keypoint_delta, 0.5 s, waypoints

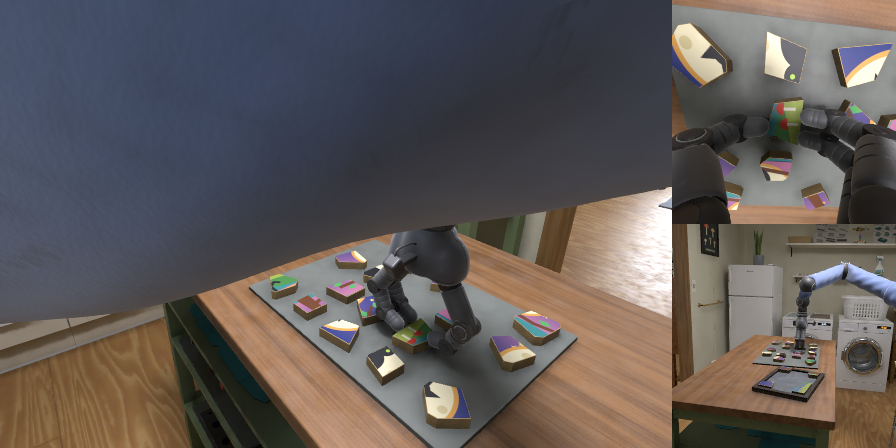R 120 375 478, -1 100 2, -65 -3 76, 35, tips 0 -29 159, 15 28 160, -15 28 160. Base. Camera 403, 0 39 92, 100 0 0

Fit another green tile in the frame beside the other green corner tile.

R490480509491500512508501487t500503499i500497499m500496499 B500500500
